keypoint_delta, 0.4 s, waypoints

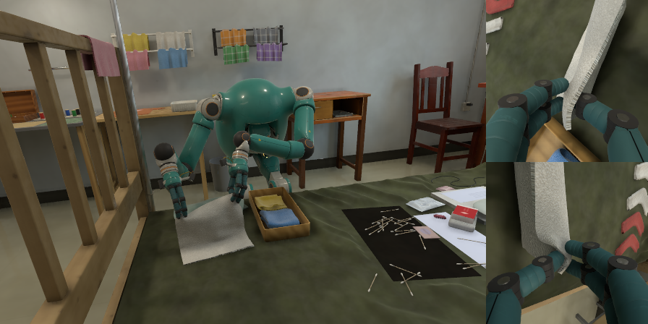R -239 448 818, 28 77 -57, 31 -64 -70, 0, tips 0 -11 145, 12 6 147, -12 4 147. L -59 440 896, -17 75 -63, -59 44 68, 0, tips 0 7 147, 12 -6 148, -12 -7 148. Base. Camera 597, -2 32 95, 100 6 0

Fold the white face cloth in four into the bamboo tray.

R486534529499500500499500500t500512495i500489495m500492497 L487534530499499499500499499t500488495i500511495m500509496
